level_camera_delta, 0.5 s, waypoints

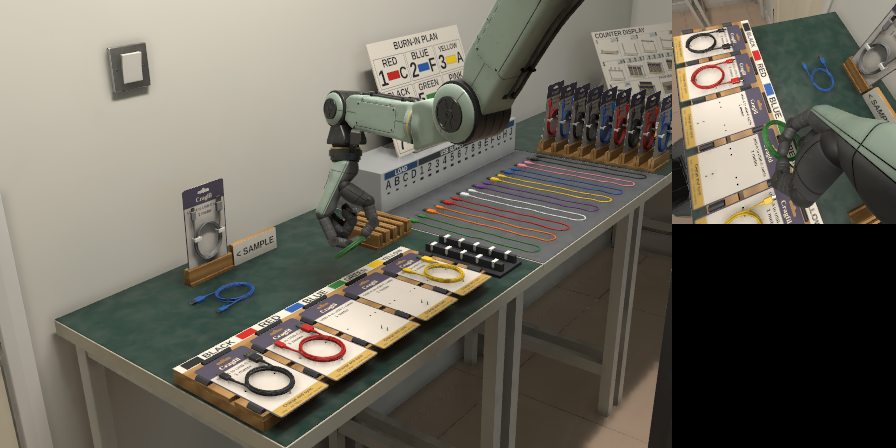R 34 592 1397, 57 79 -25, -82 57 -8, 0, tips 25 43 128, 31 64 130, 8 54 75, -13 51 68. Base. Camera 679, -1 37 93, 100 4 0

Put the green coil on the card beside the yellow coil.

R545517469494447541501t503510495i497490493m500500500r500499500 B500500500
